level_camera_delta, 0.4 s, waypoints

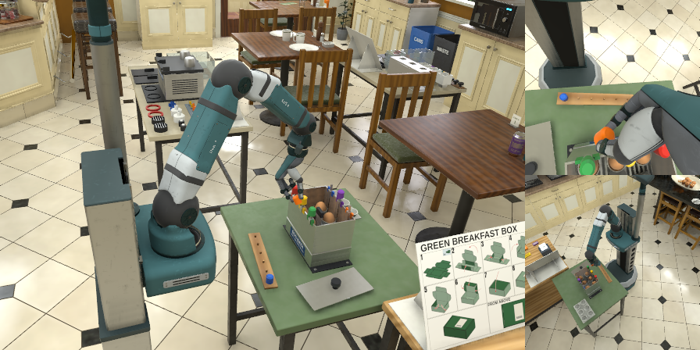R 143 789 1213, 42 82 -39, -79 54 29, 8, tips 15 30 124, 15 61 125, 7 44 63. Base. Camera 1033, 2 51 86, 100 -5 0

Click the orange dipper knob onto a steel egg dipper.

R538488507510556482492t505538481i508464479m500500500 B500500500
